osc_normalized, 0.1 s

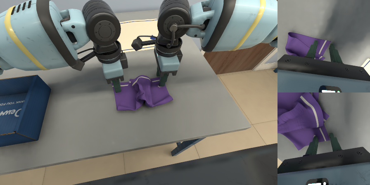R 508 -142 13, 0 0 -100, 100 -8 0, 37. L 509 16 13, -1 -1 -100, 99 11 -1, 37. Base. Head -10 56. Camera 228 -12 364, 55 -10 -83, -17 -98 0

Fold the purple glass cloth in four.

[-0.008, -0.002, 0.003, 0.000, 0.004, 0.007, 0.43, -0.006, -0.002, 0.000, 0.000, 0.000, 0.000, 0.46, 0.000, 0.000, 0.000, 0.000, 0.000]
